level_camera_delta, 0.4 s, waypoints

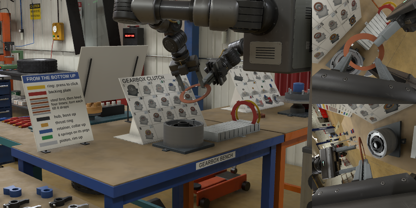R 199 206 1819, -62 50 -61, 36 86 35, 2. L 147 204 1769, 36 87 34, 91 -25 -32, 70. Camera 1268, 0 16 99, 100 0 0

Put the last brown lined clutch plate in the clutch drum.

R500500500500500500498 L503507503
